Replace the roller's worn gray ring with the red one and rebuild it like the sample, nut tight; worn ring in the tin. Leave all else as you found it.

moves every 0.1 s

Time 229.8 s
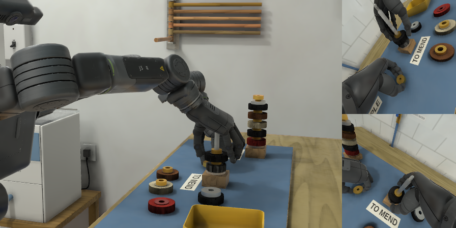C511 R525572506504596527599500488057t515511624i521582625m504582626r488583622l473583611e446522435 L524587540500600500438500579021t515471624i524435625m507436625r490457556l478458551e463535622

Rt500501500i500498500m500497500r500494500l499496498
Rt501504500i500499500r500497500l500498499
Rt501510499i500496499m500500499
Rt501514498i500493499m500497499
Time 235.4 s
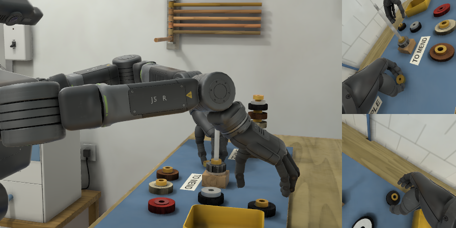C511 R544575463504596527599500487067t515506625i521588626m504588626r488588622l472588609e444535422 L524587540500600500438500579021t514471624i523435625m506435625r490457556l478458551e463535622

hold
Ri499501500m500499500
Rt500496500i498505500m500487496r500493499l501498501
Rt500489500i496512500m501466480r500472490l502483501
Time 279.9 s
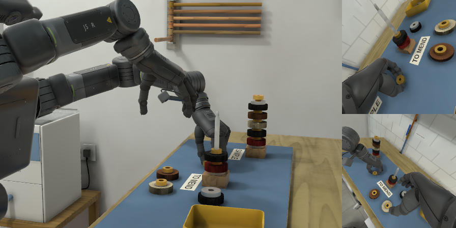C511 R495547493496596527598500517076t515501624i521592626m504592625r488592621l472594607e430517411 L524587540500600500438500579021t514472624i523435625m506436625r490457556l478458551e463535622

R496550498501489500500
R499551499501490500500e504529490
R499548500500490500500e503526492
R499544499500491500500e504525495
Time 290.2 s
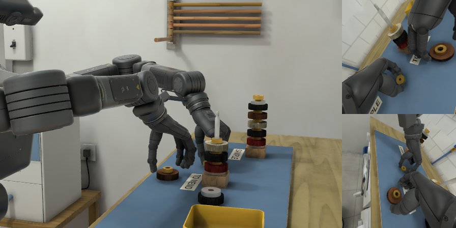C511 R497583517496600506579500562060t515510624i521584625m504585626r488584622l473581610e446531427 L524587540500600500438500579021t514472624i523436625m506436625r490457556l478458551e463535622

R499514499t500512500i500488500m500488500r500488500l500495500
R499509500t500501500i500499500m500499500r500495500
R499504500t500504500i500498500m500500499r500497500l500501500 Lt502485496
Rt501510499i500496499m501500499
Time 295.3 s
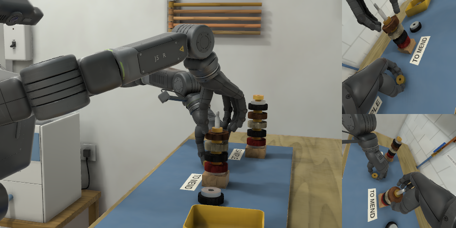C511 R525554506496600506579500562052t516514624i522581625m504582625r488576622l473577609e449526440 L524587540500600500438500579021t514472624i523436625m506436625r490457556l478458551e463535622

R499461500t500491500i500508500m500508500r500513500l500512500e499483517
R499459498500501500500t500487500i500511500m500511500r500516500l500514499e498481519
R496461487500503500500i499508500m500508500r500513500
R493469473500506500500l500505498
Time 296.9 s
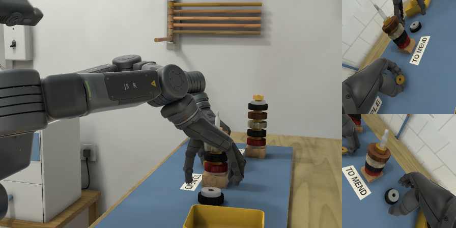C511 R520578478499600507599500515076t516501624i521592626m504592625r488593622l472594607e439530415 L524587540500600500438500579021t514472624i523436625m506436625r490457556l478458551e463535622

R499503500
R499502499500501500500
R499501499
hold
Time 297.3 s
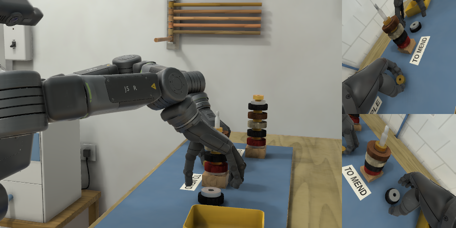C511 R520579478499600507599500513076t516501624i521592626m504592625r488593622l472594607e439530415 L524587540500600500438500579021t514472624i523436625m506436625r490457556l478458551e463535622

hold
R499507500t499503500i500498500m500497500r500498500l500497501
R498515500t499508500i500492500m500491500r500492500l500492502e501504500
R498517500t500512500i500489500m500488500r500489500l500490501
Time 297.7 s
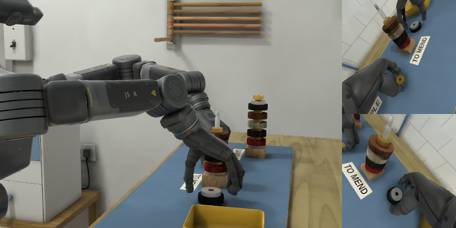C511 R520583478499600507599500514066t515506624i521587626m504586625r488588622l472588609e439531415 L524587540500600500438500579021t514472624i523436625m506436625r490457556l478458551e463535622

R499514499t500511500i500489500m500488500r500488500l500488500
R499510499t500511500i500489500m500489500r500488500l500489500
R499503499t500505500i501500500m501500500r500495500l500496500
Rt500501500i500500499m500501500r500498500
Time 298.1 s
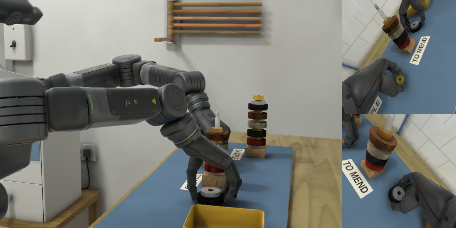C511 R520587478499600507599500514050t515514625i521580626m504579625r488576622l472577609e440533415 L524587540500600500438500579021t514472624i523436625m506436625r490457556l478458551e463535622

Rt501507499i500497499m500500499
Rt501511498i500493499m500496499
hold
Rt500513498i500490499m500493499r500496500l500496500
hold
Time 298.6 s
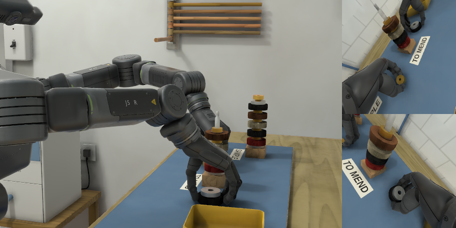C511 R520587478499600507599500514048t515516624i522578625m504578625r488574622l472576609e440533415 L524587540500600500438500579021t514472624i523436625m506436625r490457556l478458551e463535622

R499498500
R499494500
R499483500
R499471499
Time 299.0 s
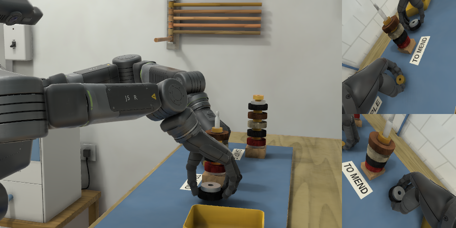C511 R520582478499600507599500514048t515515624i522578625m504578625r488572622l472574609e440532415 L524587540500600500438500579021t514472624i523436625m506436625r490457556l478458551e463535622

R499461499
R499455500e498479507
R499453500e498479508
R499454499e497481508
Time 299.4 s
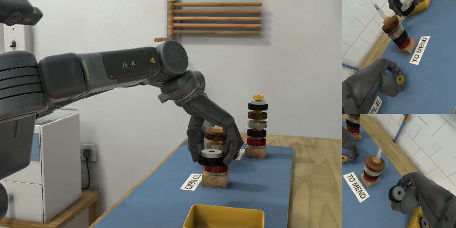C511 R520564478499600507599500514048t515515624i522578625m504577625r488572622l472574609e438524417 L524587540500600500438500579021t514472624i523436625m506436625r490457556l478458551e463535622

R499454499e497481509
R499454500
R500455505 Lt504485496
R501457512
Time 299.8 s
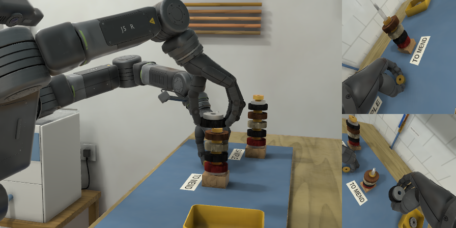C511 R520544480499600507599500514048t515515624i522578625m504577625r488572622l472574609e438516422 L524587540500600500438500579021t514472624i523436625m506436625r490457556l478458551e463535622

R503466526
R506476539e511487540
R508488547e512489546
R508496548
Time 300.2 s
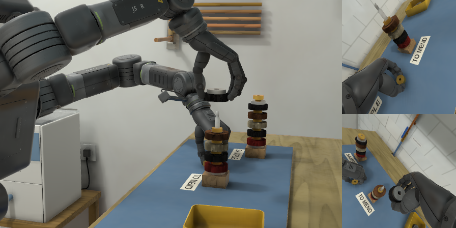C511 R524536498498600507599501514048t515515624i522578625m504577625r488572622l472574609e442510438 L524587540500600500438500579021t515472624i523436625m506436625r490457556l478458551e463535622

R506508537
R503515522
R501513508t501514498i499492499
R499506501
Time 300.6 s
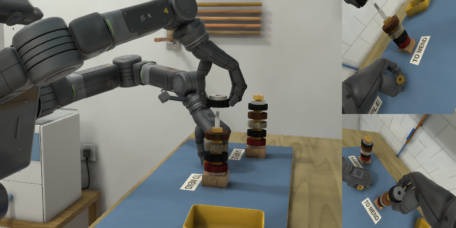C511 R525541506499600507599501514048t515515624i521578625m504577625r488572622l472574609e445512447 L524587540500600500438500579021t515472624i523436625m506436625r490457556l478458551e463535622

R498501499
hold
R499499500
hold
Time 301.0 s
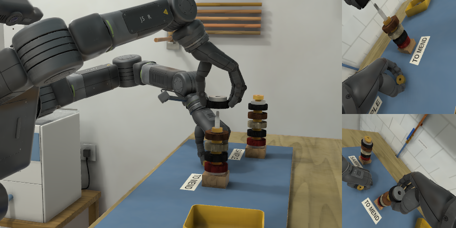C511 R525541507499600507599500514048t515515624i521578625m504577625r488572622l472574609e445512447 L524587540500600500438500579021t515472624i523436625m506436625r490457556l478458551e463535622

R499500499
R499503499 Lt502485496
R499507499
R499510499
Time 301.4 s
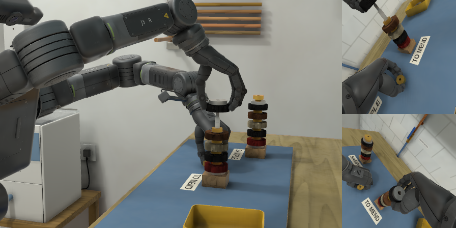C511 R525544507499600507599500514048t515515624i521578625m504577625r488572622l472574609e445513446 L524587540500600500438500579021t515472624i523436625m506436625r490457556l478458551e463535622

R499512499
R498513499
R498513499
R499512499
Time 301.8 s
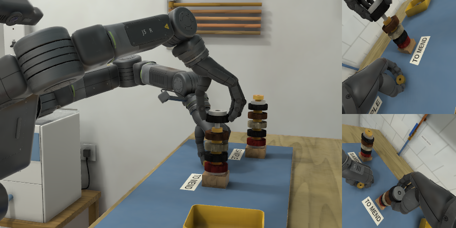C511 R525550506499600507599500514048t515515624i521578625m504577625r488572622l472574609e446516444 L524587540500600500438500579021t514472624i523436625m506436625r490457556l478458551e463535622

R499510499
R499506499
R499502499
R498500499
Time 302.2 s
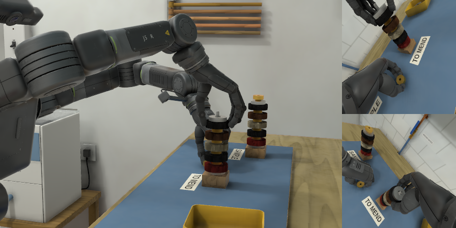C511 R525553506499600507599500514048t515515624i521578625m504577625r488572622l472574609e447517443 L524587540500600500438500579021t514472624i523436625m506436625r490457556l478458551e463535622

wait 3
Rt501507500i500496500m500497500
R499498500t499500500i500499500m500499500
R499496500t500499500i500501500m500501500r500501500l500501500
R499493499t500499500i500502500m500502500r500502500l500502500e498495503
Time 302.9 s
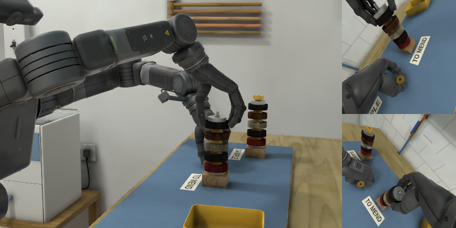C511 R525553506499600507599500514050t515513624i521579625m504578625r488572622l472574609e447517443 L524587540500600500438500579021t514472624i523436625m506436625r490457556l478458551e463535622

R499483499t500499500i500503500m500503500r500503500l500503500
R498471499t500498500i500503500m500503500r500504500l500504500
R497463497t500492500i500508500m500508500r500512500l500512500
R494461491t500493500i500506500r500513500l501510500 L499497499
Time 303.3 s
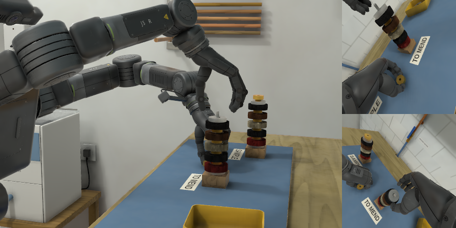C511 R525542506499600507599500514058t515511624i521584625m504583625r488578622l472581610e445513446 L524587540500600500438500579021t514472624i523436625m506436625r490457556l478458551e463535622

R485470477499500500500 L499486499500499500500
R477483462498500500500l501501500e483488465 L499472499500496500500
R473491454498500499500 L498460498500484499500
R472495453498500499500l500501500 L498454498500472499500t501485496
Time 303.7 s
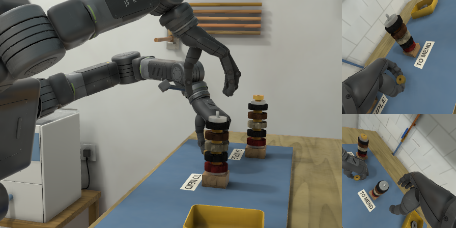C511 R517533492500600505599500514067t515506624i521587625m504588625r488588622l473587609e438508433 L524578540500600500430500572021t515472624i523435625m506436625r490457556l478458551e463531622

R472496454498500500500 L499452499500466500500
R472496454l500502500e476501460 L499453500500465500500
R473497454498500501500e473501463 L499454500500465500500
R473497455498500500500l500501500 L499454499500465500500e501465474
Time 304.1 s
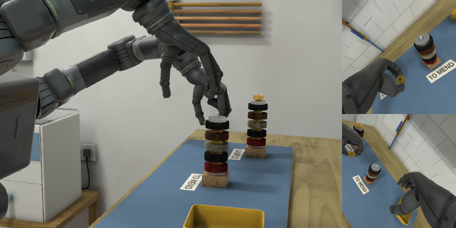C511 R505532472500600502599500513067t515505624i521587625m504588625r488588622l473590609e427508415 L524557540501600499404501528021t513472624i523436625m506436625r490457556l478458551e462518616

R475498458498500500500 L499456495500464500500e502463466
R479497466 L499461489501464500500e504465459
R487498480 L499468482501464501500e506467450
R495498492 L500475476500464501500e507472443
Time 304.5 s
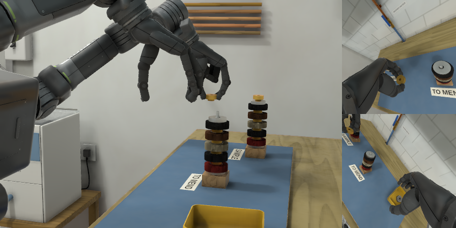C511 R497531457500600501599499513067t515505624i521587625m504588625r488588622l473590609e418510404 L524541535500600500403500474021t513472624i523436625m506436625r490457556l478458551e463503599

L501483469500463500500e508479434
R500500500499500500500 L501490462500463500500e508488426
L501495456500464500500e507498420
L501499455500465500500t503485496e505508418
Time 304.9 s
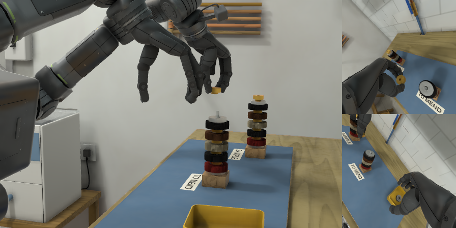C511 R497532457500600500599500513067t515505624i521587625m504588625r488588622l473590609e418511404 L525536520500600500432500427021t513472624i523436625m506436625r490457556l478458551e466497568

L500506461500471500500
L499511472500478499500
L500511486500488499500e501513469
L500507497e500504489
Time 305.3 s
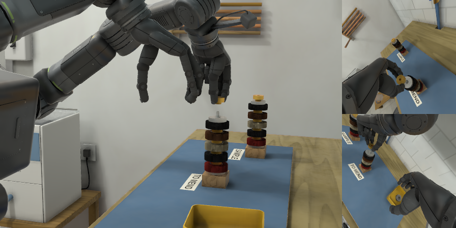C511 R497532456500600500599500513067t515505624i521587625m504588625r488588622l473590609e417510404 L525540506500600500461500408021t514472624i523436625m506436625r490457556l478458551e467504545

R499498503 L499503502
L499502502
hold
hold
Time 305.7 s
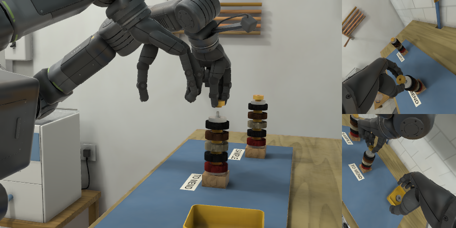C511 R497531457500600500599500514067t515505624i521587625m504588625r488588622l473590609e417510404 L525541506500600500460500408021t514472624i523436625m506436625r490457556l478458551e467504545

L499500501
hold
L499499502
hold
hold
